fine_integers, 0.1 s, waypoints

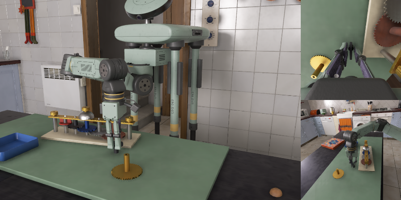R 668 243 52, 0 0 -100, -93 -36 0, 19. Base. Camera 1258 811 395, -79 -57 -24, -58 81 0
66774,24346,5223,-25885,17793,7,1903,0,0,0

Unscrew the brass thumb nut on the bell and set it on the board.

66375,22395,10968,-20561,23746,-2,4199,-3,-5,1
